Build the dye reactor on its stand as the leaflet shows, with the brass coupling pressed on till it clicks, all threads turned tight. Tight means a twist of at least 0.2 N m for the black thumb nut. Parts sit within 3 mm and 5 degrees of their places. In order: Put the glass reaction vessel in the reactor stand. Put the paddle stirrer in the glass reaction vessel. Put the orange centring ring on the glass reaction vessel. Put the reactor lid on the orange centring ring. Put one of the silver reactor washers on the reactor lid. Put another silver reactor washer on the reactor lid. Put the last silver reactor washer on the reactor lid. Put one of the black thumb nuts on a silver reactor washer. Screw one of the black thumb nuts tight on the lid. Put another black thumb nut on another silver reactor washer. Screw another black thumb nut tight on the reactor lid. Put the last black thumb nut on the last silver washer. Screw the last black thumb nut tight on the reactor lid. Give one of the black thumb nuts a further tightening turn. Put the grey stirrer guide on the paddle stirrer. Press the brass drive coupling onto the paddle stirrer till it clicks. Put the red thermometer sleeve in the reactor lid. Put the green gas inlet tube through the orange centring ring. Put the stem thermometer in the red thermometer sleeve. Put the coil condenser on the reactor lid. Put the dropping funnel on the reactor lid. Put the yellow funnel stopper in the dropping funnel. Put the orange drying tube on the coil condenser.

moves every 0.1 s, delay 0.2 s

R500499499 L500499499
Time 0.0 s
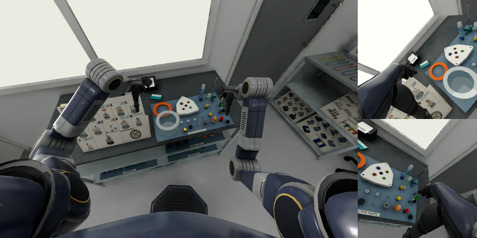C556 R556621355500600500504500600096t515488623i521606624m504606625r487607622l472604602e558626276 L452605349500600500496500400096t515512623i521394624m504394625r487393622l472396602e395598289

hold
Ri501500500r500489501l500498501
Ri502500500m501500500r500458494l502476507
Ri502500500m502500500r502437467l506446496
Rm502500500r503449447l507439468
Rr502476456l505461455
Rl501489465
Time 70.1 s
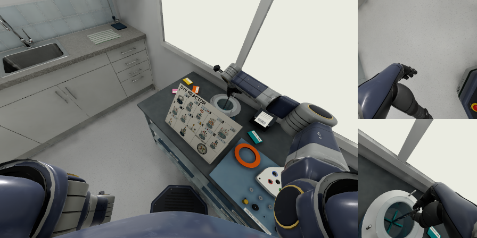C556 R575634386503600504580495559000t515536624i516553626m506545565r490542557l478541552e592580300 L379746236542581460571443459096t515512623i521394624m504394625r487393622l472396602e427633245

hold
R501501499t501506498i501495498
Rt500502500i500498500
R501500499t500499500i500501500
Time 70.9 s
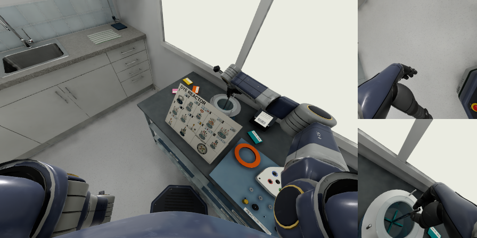C556 R575634386503600504580496559002t515533624i516555626m506545565r490542557l478541552e592580300 L379746236542581460571443459096t515512623i521394624m504394625r487393622l472396602e427633245

Rt500483500i499519499m500499507
Rt500487500i499515499
Rt500496500m500501504r500500502l500500502
Rt500502500i500502500m500500502r500500502
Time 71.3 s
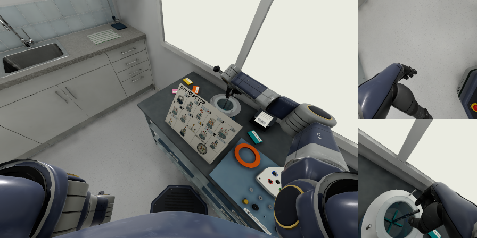C556 R575634386503600504580495559026t515518624i515572625m506544570r490541561l478540555e592580299 L379746236542581460571443459096t515512623i521394624m504394625r487393622l472396602e427633245

Rm500500502l501500502
Rr500500502
Rm500500502r500500502l501500502
R501499497r500500502
R502497489500499500500r500500502
R504495477l500499501e517498487
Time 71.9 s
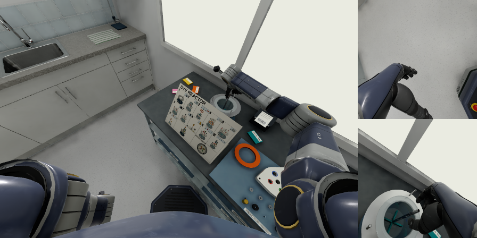C556 R575634386503600504580495559025t515519624i515575625m506544574r490541564l479540558e592580299 L379746236542581460571443459096t515512623i521394624m504394625r487393622l472396602e427633245

R506492464500499501500r500499501
R508490454499499501500
R509489448499498500500
R509488445499498500500e528500464
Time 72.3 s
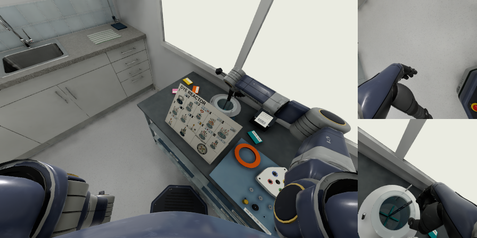C556 R577632375502600504580496560025t515519624i515575625m506544574r490540566l478539559e602581290 L379746236542581460571443459096t515512623i521394624m504394625r487393622l472396602e426633245

R508488445498498501500e525499463
R509488445e523498461
R509489445498498501500e520498459
R509488444e518498456
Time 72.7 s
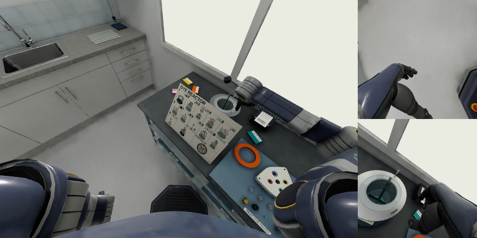C555 R580627352501600503578497563025t515519624i515575625m506544574r490540566l478539559e614581273 L379746236542581460571443459096t515512623i521394624m504394625r487393622l472396602e426633245

R509488444498498500500e515497454
R508489445e513496451
R509492445498498500500e508497446
R509497445e504498440
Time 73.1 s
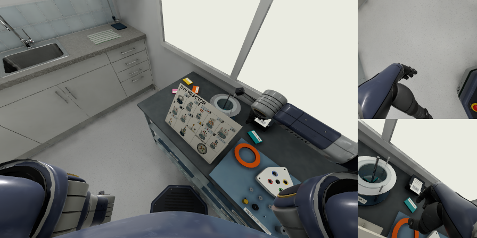C555 R584622328501600502576498565025t515519624i515575625m506544574r490540566l478539559e620580252 L379746237542581460571443459096t515512623i521394624m504394625r487393622l472396602e426633245

R508512449499499501500e497501435
R507528457499499501500
R504541472e491500458
R501550486499499500500e500489487
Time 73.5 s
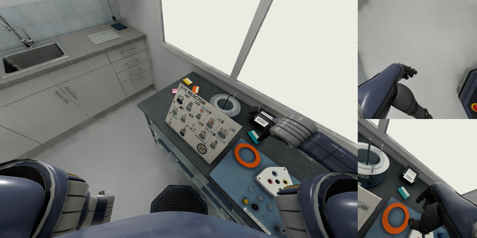C555 R588624305501600501575499566025t515519624i515575625m506544574r490540566l478539559e619580225 L379746237542581460571443459096t515512623i521394624m504394625r487393622l472396602e426633246

R501555495e506486511
R500556499e505499517
R500556499e498517512
R500555498e493527506
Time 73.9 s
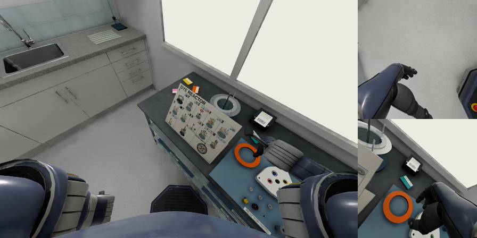C555 R588647300501600500574500567025t515519624i515575625m506544574r490540566l478539559e620578225 L379746237542581460571443459096t515512623i521394624m504394625r487393622l472396602e426633246

R500550498e492526505
R500544499
R499533499
R499522499
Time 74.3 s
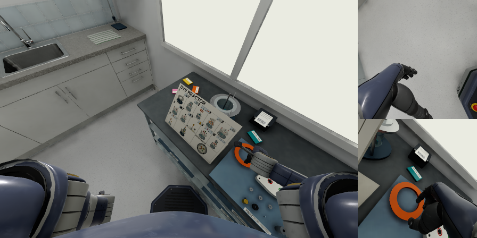C555 R588670300500600500574500567025t515519624i515575625m506544574r490540566l478539559e616589228 L379746237542581460571443459096t515512623i521394624m504394625r487393622l472396602e426633246

R500510500
hold
hold
hold
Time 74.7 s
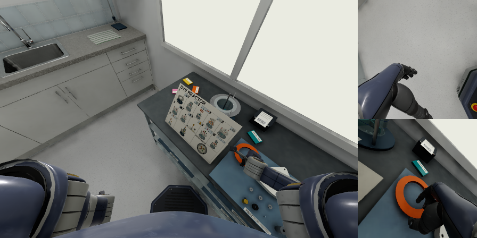C555 R588678300500600500574500567025t515519624i515575625m506544574r490540566l478539559e615592228 L379746237542581460571443459096t515512623i521394624m504394625r487393622l472396602e426633246

R500500499
R500501499
R499506500
R498511500
R498512500
R499510499
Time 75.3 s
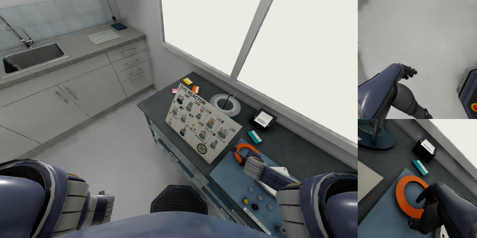C555 R588681300500600500574500567025t515519624i515575625m506544574r490540566l478539559e614594229 L379746237542581460571443459096t515512623i521394624m504394625r487393622l472396602e426633246

R500506499
hold
hold
hold
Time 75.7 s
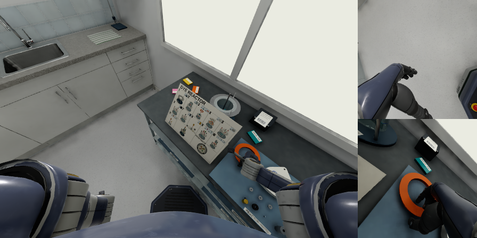C555 R588684300500600500574500567025t515519624i515575625m506544574r490540566l478539559e613596229 L379746237542581460571443459096t515512623i521394624m504394625r487393622l472396602e426633246

hold
hold
R500500500
hold
R499500500
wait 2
Rt500504500i500496500
Ri500495500
Rt500504500
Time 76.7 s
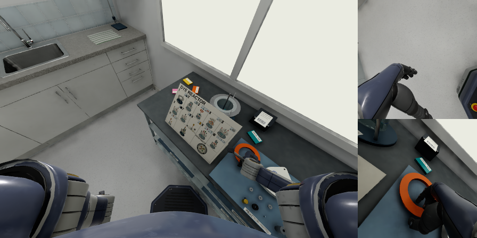C555 R588684300500600500574500567025t515519624i515575625m506544574r490540566l478539559e613596229 L379746237542581460571443459096t515512623i521394624m504394625r487393622l472396602e426633246

Rt500504500i500495500
Ri500495500
Rt500504500i500495500
Rt500504500i500495500
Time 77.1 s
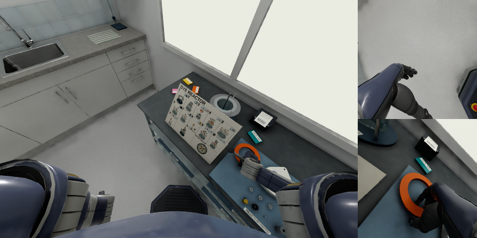C555 R588684300500600500574500567017t515525624i515569625m506544574r490540566l478539559e613596229 L379746237542581460571443459096t515512623i521394624m504394625r487393622l472396602e426633246

Rt500504500i500495500
Rt500504500i500497500
Rt500502499i501496499
Rt501510497i502488496m500500498r500500498l501500499
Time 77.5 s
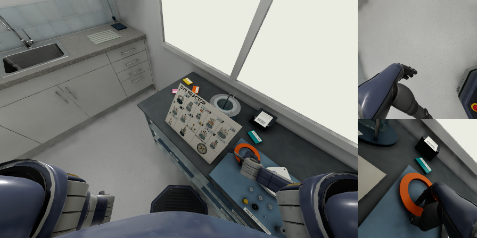C555 R588684300500600500574500567010t515528624i515564626m506544574r490540566l478539559e613596229 L379746237542581460571443459096t515512623i521394624m504394625r487393622l472396602e426633246

Rt501518494i503481493m500500497r500500497l501501497
R500498500t501521493i503480492m500500497
R500491500m500500497r500500497l501501497
R500484499m500500497r500500497
R500483499t502520494m500500497l500500498e506489500
R500485500m500500497r500500497l500500498
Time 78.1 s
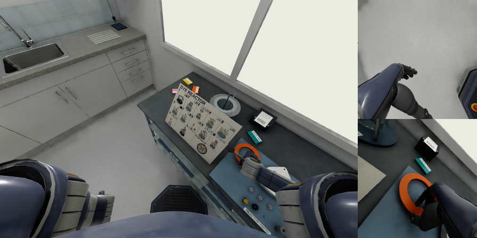C555 R588681300500600500574500567008t515530624i515562625m507544570r490540562l479540556e614594228 L379746237542581460571443459096t515512623i521394624m504394625r487393622l472396602e426633246

R500490500
Rm500500497r500501497l500501498
hold
Rm500500497r500501498l500501498
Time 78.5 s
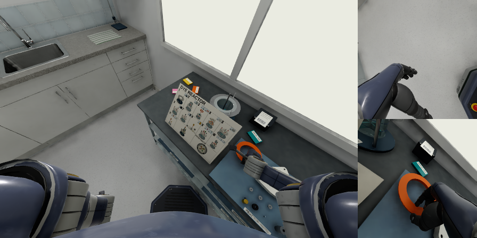C555 R588676300500600500574500567008t514530624i515562625m507544567r490540559l479540553e615592229 L379746237542581460571443459096t515512623i521394624m504394625r487393622l472396602e426633245

R500498499
R500489499
R500478500t503520494m500501499r500501499l500501499
R500466500
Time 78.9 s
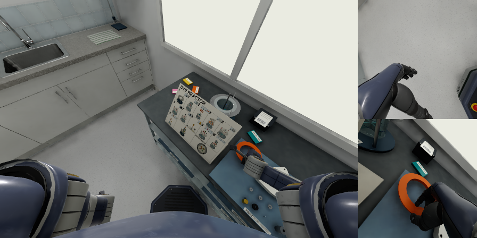C555 R588676300500600500574500567008t514530624i515562625m507544564r490541557l478541551e615591228 L379746237542581460571443459096t515512623i521394624m504394625r487393622l472396602e426633245

R500456499e508478495
R500450499r499502499e509473497
R500447499e508471498
R500446500e508470497
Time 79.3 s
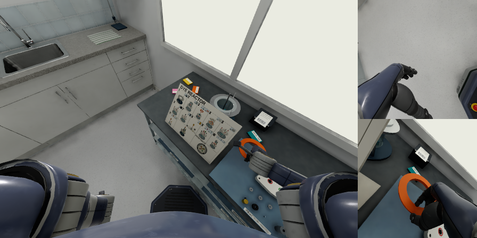C555 R588659300500600500574500567009t515530624i515562625m507545563r490542556l478542551e619582226 L379746237542581460571443459096t515512623i521394624m504394625r487393622l472396602e426633246

R499446500e506472498
R499446502e504474502
R498448506e505474508
R494454517501501500500e505481528
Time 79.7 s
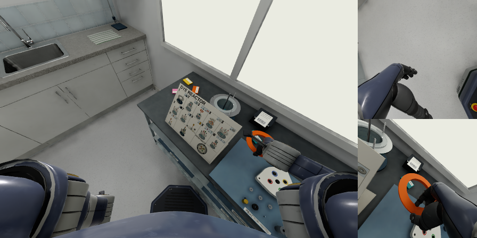C555 R588636300500600500574500567009t515530624i515563625m507545563r489543555l478542551e621569226 L379746237542581460571443459096t515512623i521394624m504394625r487393622l472396602e426633246

R489461529501502499500e507490548
R485475540501503499500e504495563
R483488548501503499500e496499570
R482497550501504499500e489503568
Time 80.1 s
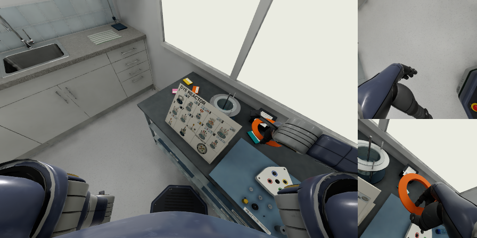C555 R585617310501600501576499566009t515530624i515563625m507545563r489543555l478542551e623563245 L378746237542581460571443459096t515512623i521394624m504394625r487393622l472396602e426633246

R482501550501504499500e485502561
R482503549501503499500e480503555
R482503548501503499500e478503549
R482503549502503499500e475503545
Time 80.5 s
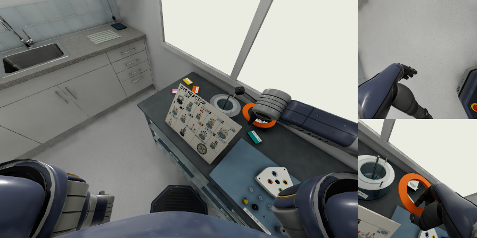C556 R577616332502600501579498561009t515530624i515563625m507545563r489543555l478542551e617564272 L378746237542581460571443459096t515512623i521394624m504394625r487393622l472396602e426633245

R482503550502503499500e472503542
R482504549502503499500e470501539
R483507548502503499500e469502535
R485515546502503499500e468506531
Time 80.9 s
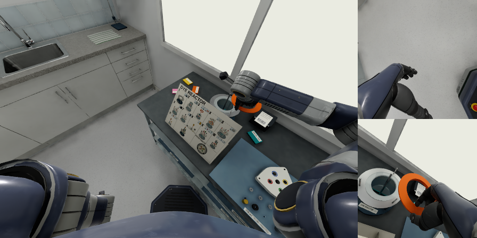C555 R569618354503600502582497557009t515530624i515563625m507545563r489543555l478542551e605566291 L379746236542581460571443459096t515512623i521394624m504394625r487393622l472396602e426633245

R487524541502503499500t503520493i503481493
R490536530
R494545519501501499500
R499547509e485521505
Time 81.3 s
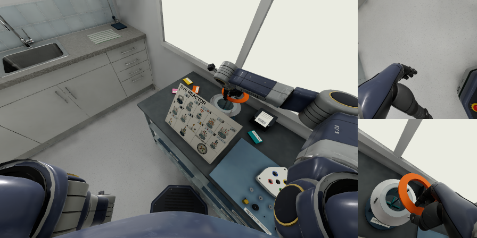C556 R562626373504600503584495553009t515530624i515563625m507545563r489543555l478542551e592570302 L379746236542581460571443459096t515512623i521394624m504394625r487393622l472396602e427633245

R501542502
R502531499
R501520498
R501509499
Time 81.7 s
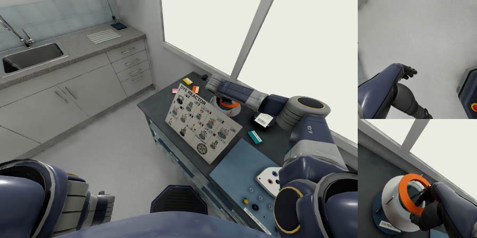C556 R561646377505600503585495553008t516531624i515563625m507545563r489543555l478542551e587579303 L379746236542581460571443459096t515512623i521394624m504394625r487393622l472396602e427633245

R501503499
hold
hold
hold
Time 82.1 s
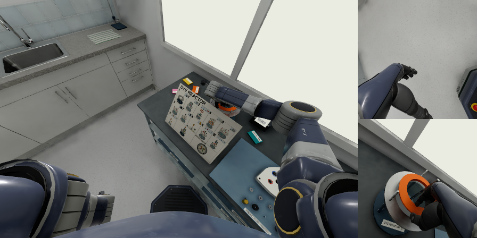C556 R561650377505600503585494553008t516531624i515563625m507545563r489543555l478542551e586581303 L379746236542581460571443459096t515512623i521394624m504394625r487393622l472396602e427633245

hold
hold
R501498498
hold
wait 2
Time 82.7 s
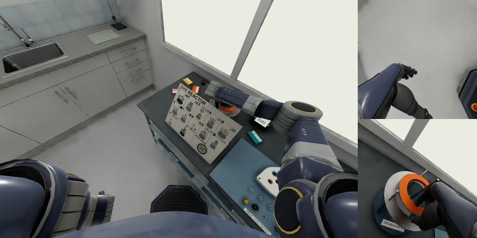C556 R561649377505600503585494553008t516531624i515563625m507545563r489543555l478542551e587581303 L379746236542581460571443459096t515512623i521394624m504394625r487393622l472396602e427633245

R499501500501500499500
R498502500502500499500
R498504499
R500504499
R501505499
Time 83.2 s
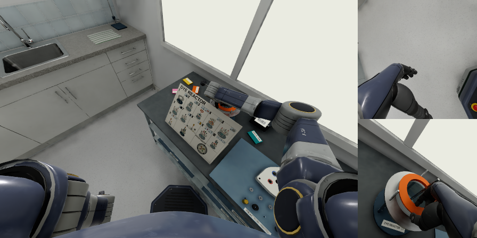C556 R561650377505600505585493553008t516531624i515563625m507545563r489543555l478542551e586581303 L379746236542581460571443459096t515512623i521394624m504394625r487393622l472396602e427633245

R501506499
hold
hold
hold
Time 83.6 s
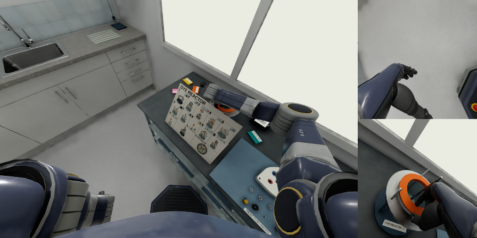C556 R561653377506600505585493553008t516531624i515563625m507545563r489543555l478542551e585583303 L379746236542581460571443459096t515512623i521394624m504394625r487393622l472396602e427633245

Rt501510497i501489497
Rt500499500i500499500
Rt500499500i500501500
Rt500498500i500503500
Rt500497500i500504500
Rt500492500i500508500m500500502r500499502l500499501
Rt500492500m500498506r501496504l501497503
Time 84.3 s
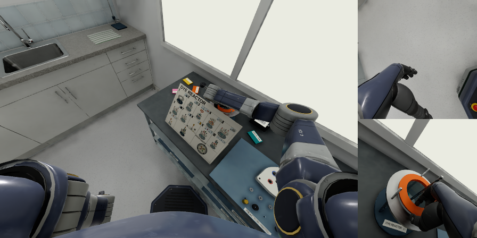C556 R561653377506600505585493553013t515528624i515566625m507545563r489543555l478542551e585583303 L379746236542581460571443459096t515512623i521394624m504394625r487393622l472396602e427633245

Rm500498507r500499505l501498506
Ri500502500m499499507r500499503l501499504
Rm499500505r500500506l500500502
Rl500500502
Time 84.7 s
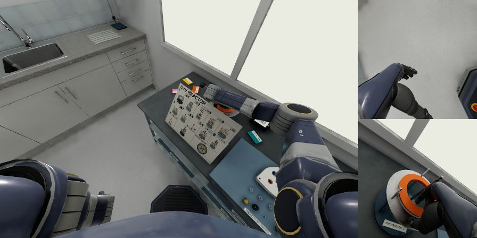C556 R561653377506600505585493553023t515520624i515573626m507543569r490541560l478540555e585583303 L379746236542581460571443459096t515512623i521394624m504394625r487393622l472396602e427633245

Rm500500502r500500504
R500494498500498500500r500500502
R500485498499495500500l500500502e507490499
R502474497499491500500e514483497
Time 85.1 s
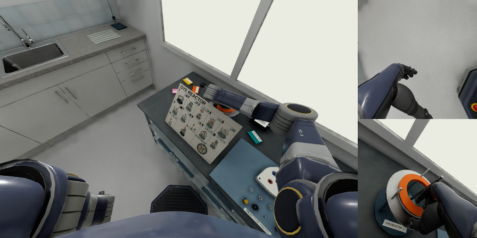C556 R561653377506600505584493553024t515520624i515574626m506543573r490541565l478540557e586582303 L379746236542581460571443459096t515512623i521394624m504394625r487393622l472396602e427633245

R504465495499487500500l501500501e521480492
R507463490499485500500l501500501e527479486
R510467486499483500500e530479481
R514476480499482499500l500499501e532483475
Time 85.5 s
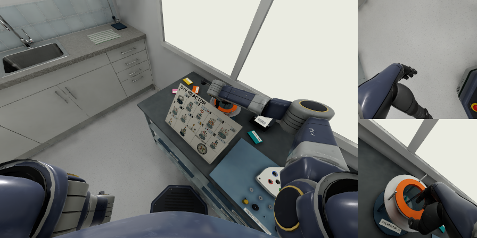C556 R562641376505600504575493566024t515520624i515574626m506543574r490540566l478540559e595574299 L379746236542581460571443459096t515512623i521394624m504394625r487393622l472396602e426633245

R517484476499482499500e533486469
R520493471498482500500
R524502465498481500500
R527510461499482500500e531498448
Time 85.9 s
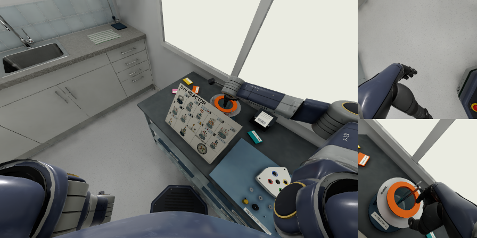C556 R568631367506600504554493584024t515520624i515574626m506543574r490540566l478539560e609568286 L379746236542581460571443459096t515512623i521394624m504394625r487393622l472396602e427633245

R528516460499483500500e526498446
R528519459499483499500e521496445
R527520459499484499500e516494446
R527520459499484499500e511490448
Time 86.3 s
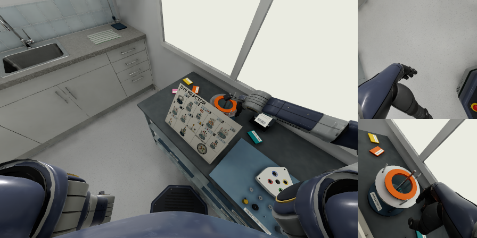C555 R579637350505600504530495595024t515520624i515574626m506543574r490540566l478539560e620567262 L379746237542581460571443459096t515512623i521394624m504394625r487393622l472396602e426633245

R528520459499484500500e506485453
R528520459499484500500e503478459
R528520459499484499500e500471470
R527520460500483499500
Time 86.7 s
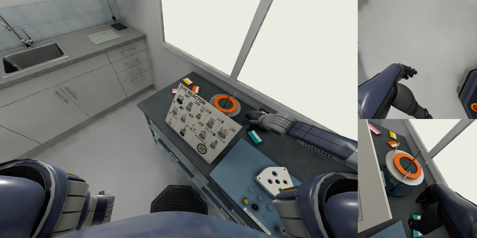C555 R592646333506600504505496600024t515520624i515574626m506543574r490540566l478539560e624560241 L379746237542581460571443459096t515512623i521394624m504394625r487393622l472396602e426633245

R527520460500483499500
R525517463499485499500
R520513470499489500500
R517511477500490500500e499493500
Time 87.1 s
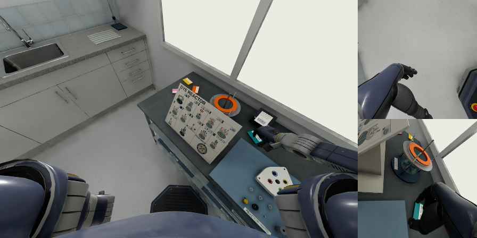C555 R604655315507600504480497598024t515520624i515574626m506543574r490540566l478539560e622546237 L378746237542581460571443459096t515512623i521394624m504394625r487393622l472396602e426633246

R516511477500490499500e500505487
R520515469500488499500e500513476
R525519461500485499500e499517471
R527520458499484499500e498519473
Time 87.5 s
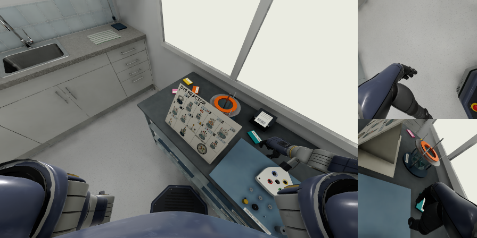C555 R612660304507600506465497594024t515520624i515574626m506543574r490540566l478539560e622547232 L379746237542581460571443459096t515512623i521394624m504394625r487393622l472396602e426633245

R527520459499484499500e498521479
R525518463499485499500e498519485
R522516468499487499500e499518491
R516512476500490499500
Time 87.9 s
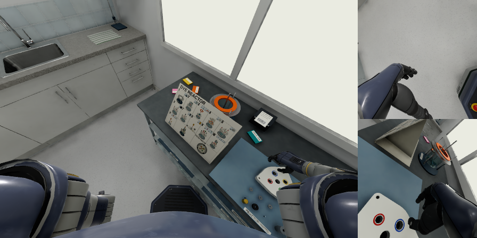C555 R625670284507600507441499581024t515520624i515574626m506543574r490540566l478539560e621556223 L378746237542581460571443459096t515512623i521394624m504394625r487393622l472396602e426633246

R510507485500493499500
R504503492
hold
hold
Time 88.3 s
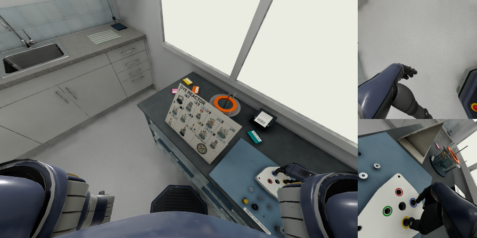C555 R630674277507599507433499574024t515520624i515574626m506543574r490540566l478539560e620561221 L378746237542581460571443459096t515512623i521394624m504394625r487393622l472396602e426633246

hold
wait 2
R499500501
hold
hold
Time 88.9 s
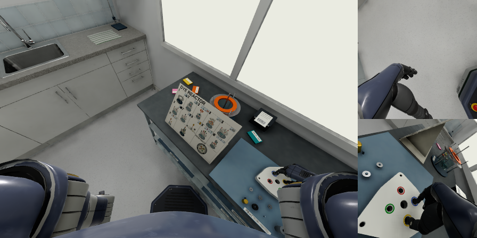C555 R630674277507599507433500574024t515520624i515574626m506543574r490540566l478539560e620561221 L378746237542581460571443459096t515512623i521394624m504394625r487393622l472396602e426633246

hold
R499506501
R498513501
R498515500
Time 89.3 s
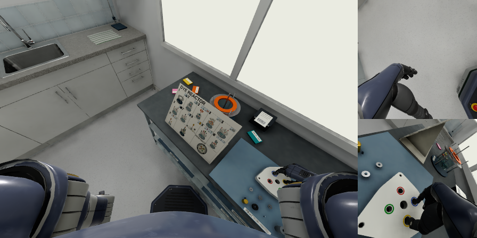C555 R630674277508599507433500574024t515520624i515574626m506543574r490540566l478539560e621562221 L378746237542581460571443459096t515512623i521394624m504394625r487393622l472396602e426633246

R499512500
R499507500
Rt500499501
hold
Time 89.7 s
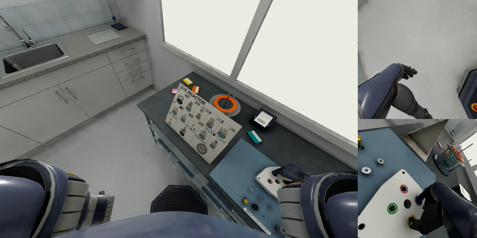C555 R629680278507599507433500574022t515521624i515573625m506543574r490540566l478539560e621566222 L379746237542581460571443459096t515512623i521394624m504394625r487393622l472396602e426633246

hold
Ri500496500
Ri500495500
Ri500495500
Rt501500500i500495500
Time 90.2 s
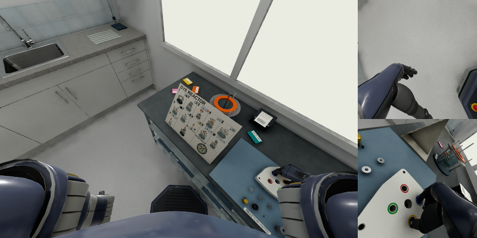C555 R629680278508599507433500574021t514521625i515571625m506543574r490540566l478539560e621566222 L379746237542581460571443459096t515512623i521394624m504394625r487393622l472396602e426633246

Rt502520495i502482495m500500499r500500499l501500499
Rt505539486i506465485m500500497r500500497l501500497
Rt507552474i509454472
Rt507550475m500500497r500500497l501500497
Rt507550474i510453472m500500497r500500497l501501497
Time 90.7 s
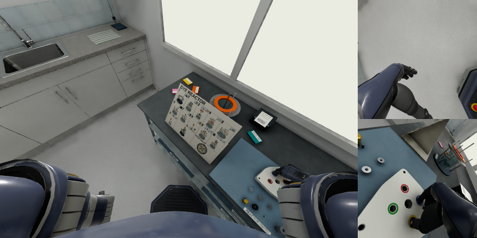C555 R629680278508599507433500574018t515523624i515567625m506543572r490540564l479539558e621566222 L378746237542581460571443459096t515512623i521394624m504394625r487393622l472396602e426633246

Rt506548475m500500497
Rt507546476i510450471m500500497r500500497l500500498
Rt507545477i510449471m500500497r500496504l500500498
Rr499500510
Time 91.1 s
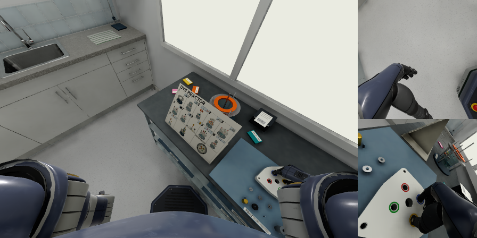C555 R629681277507599507433500574016t514527623i515571625m506543568r490540561l479540555e620567222 L378746237542581460571443459096t515512623i521394624m504394625r487393622l472396602e426633246

Rr499501511
Rr499502512
Rr500502510
Rr500501509
